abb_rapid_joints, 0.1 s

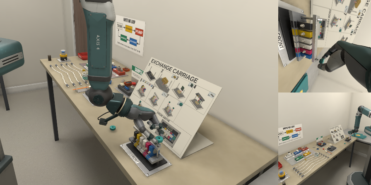R joints 83 65 116 -63 -66, 98 -552 116, -48 -65 -59, 80 -60 1, 11, tips 15 28 125, 15 63 126, 6 45 63. Torso joints 836. Base. Camera -479 -528 541, 90 8 -42, 12 -99 7
MoveAbsJ [83.5,64.8,115.5,-62.7,-66.0], vmax, fine, tool0;
g_MoveTo 11.2;
Set_thumb [15.1,27.6,124.8];
Set_index [15.1,63.0,125.7];
Set_middle [6.4,44.6,62.9];
Set_torso [835.5];
Set_base [0.0,0.0,0.0];

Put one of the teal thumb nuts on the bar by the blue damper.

MoveAbsJ [83.5,65.9,114.8,-63.5,-65.7], vmax, fine, tool0;
g_MoveTo 0.0;
Set_thumb [15.9,37.3,122.6];
Set_index [16.6,54.4,123.7];
Set_middle [6.3,44.7,62.9];
